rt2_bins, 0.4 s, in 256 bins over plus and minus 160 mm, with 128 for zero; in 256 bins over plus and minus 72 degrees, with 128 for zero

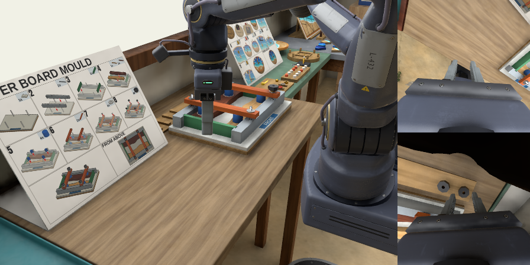R 645 -294 58, 0 0 -100, 39 -92 0, 40. L 331 298 192, 0 0 -100, 48 -88 0, 31. Base. Camera 5 892 515, 45 -77 -45, -86 -50 0

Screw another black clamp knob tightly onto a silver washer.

0 128 128 107 128 128 128 255 128 128 128 128 128 128 184 128 128 128
